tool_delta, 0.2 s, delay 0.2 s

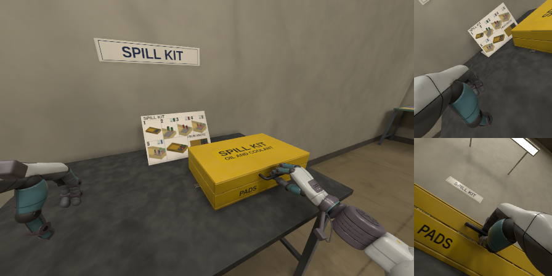R 287 371 489, -39 44 81, -19 -90 40, 0, tips 22 55 151, 29 69 154, 6 64 153. L -337 283 236, 0 100 0, 23 0 -97, 62, tips 21 -17 153, 30 -99 154, 6 -99 154. Base. Head -25 22. Camera 466, 0 37 93, 100 0 0

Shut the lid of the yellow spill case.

R500499500500500500500t502512495i500489496m500498499 L500500500500500500499t500500500i500501500m500500500 B500500500
